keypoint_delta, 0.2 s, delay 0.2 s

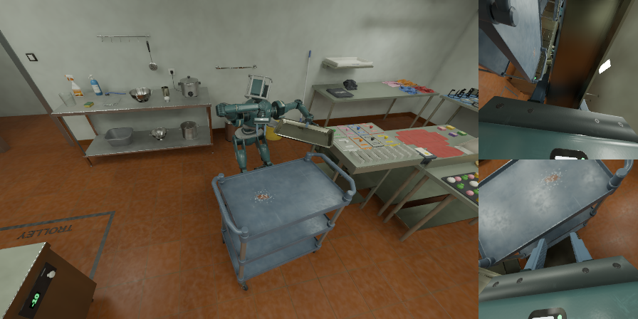R 186 776 1230, 1 82 -57, -100 0 -2, 46. L 596 829 1416, -42 1 -91, 1 -100 -1, 35. Base. Camera 1882, 2 64 76, 100 -3 0

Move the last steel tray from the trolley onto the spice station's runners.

R500500501 L500500501500530500500461499 B405566504
